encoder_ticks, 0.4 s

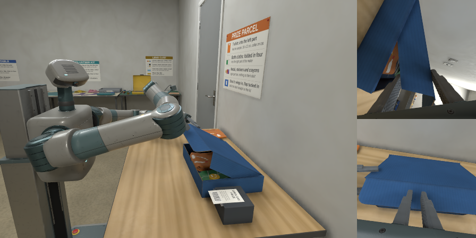R joints 104 10 -76 112 -114 107 95, 604 51 1001, 67 1 -74, 1 -100 0, 21. L joints 64 61 -60 101 -43 37 58, 676 200 917, 38 -90 -20, 48 1 88, 71. Torso joints 500. Base. Camera 437 -907 1302, 12 96 -26, 99 -12 1
3236,2158,1181,3318,754,3261,3124,21,2777,2743,1363,3196,1555,2474,2708,71,500,0,0,2048

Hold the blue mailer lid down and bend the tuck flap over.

3239,2175,1164,3333,757,3239,3124,21,2777,2742,1363,3194,1555,2476,2709,67,500,0,0,2048
